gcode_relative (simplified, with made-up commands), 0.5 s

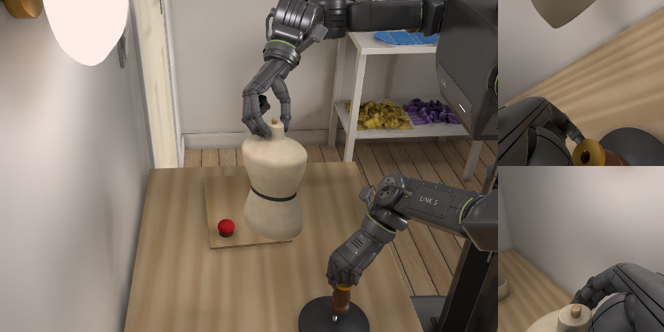R 525 224 427, -23 53 -82, 92 40 0, 22, tips 13 22 104, 20 55 105, 6 58 105, -9 36 47, -18 35 43. L 389 296 129, -1 -1 -100, -88 -47 1, 17, tips 12 -18 104, 13 -58 105, 5 -38 53, -9 -36 47, -18 -35 42. Base. Camera 593 969 880, -3 -81 -58, -100 4 0

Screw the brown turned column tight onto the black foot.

T1 G91 G1 X0.0 Y-0.2 Z0.0 A0.0 B0.0 C0.0 S7.4
T2 G91 G1 X3.2 Y0.7 Z-3.7 A0.0 B0.0 C0.0 S1.9
